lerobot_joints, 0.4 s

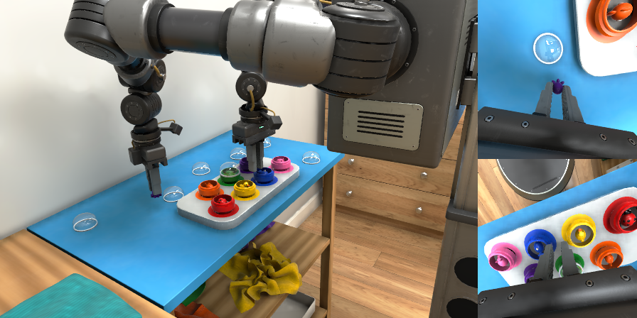R joints 108 -10 -121 112 -52 5 -143, 383 16 87, 0 0 -100, 15 99 0, 14. L joints 100 18 -125 87 -58 11 -135, 569 197 59, 0 0 -100, -91 41 0, 17. Torso joints 703. Base. Camera -100 757 475, 54 -75 -39, -82 -57 -6
{"right_j1.pos": 108.4, "right_j2.pos": -9.5, "right_j3.pos": -120.7, "right_j4.pos": 111.7, "right_j5.pos": -52.4, "right_j6.pos": 5.5, "right_j7.pos": -143.4, "right_grip.pos": 13, "left_j1.pos": 100.4, "left_j2.pos": 18.5, "left_j3.pos": -125.3, "left_j4.pos": 87.5, "left_j5.pos": -58.4, "left_j6.pos": 11.3, "left_j7.pos": -135.1, "left_grip.pos": 16, "t1.pos": 703.2, "forward.pos": 0.0, "left.pos": 0.0, "turn_left.pos": 0.0}

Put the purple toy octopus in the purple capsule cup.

{"right_j1.pos": 109.0, "right_j2.pos": 1.9, "right_j3.pos": -122.0, "right_j4.pos": 124.4, "right_j5.pos": -53.7, "right_j6.pos": -0.8, "right_j7.pos": -125.5, "right_grip.pos": 54, "left_j1.pos": 99.9, "left_j2.pos": 15.0, "left_j3.pos": -114.8, "left_j4.pos": 91.6, "left_j5.pos": -67.6, "left_j6.pos": 8.9, "left_j7.pos": -78.8, "left_grip.pos": 14, "t1.pos": 701.0, "forward.pos": 0.0, "left.pos": 0.0, "turn_left.pos": 0.0}
